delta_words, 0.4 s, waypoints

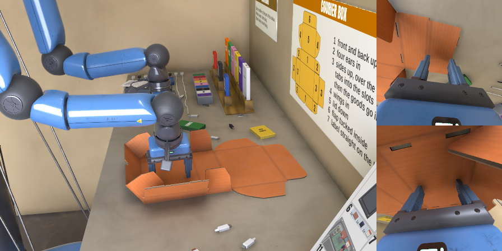R -80 538 935, -5 94 34, -99 0 -16, 80. L -109 514 1177, 1 100 -9, -13 9 99, 45. Base. Camera 557, -2 40 92, 100 6 0

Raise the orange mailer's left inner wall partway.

R left 2 down 15 away 1 tipaway 0 open 1 L left 11 down 33 away 14 tipaway 1 cw 1 B500500499
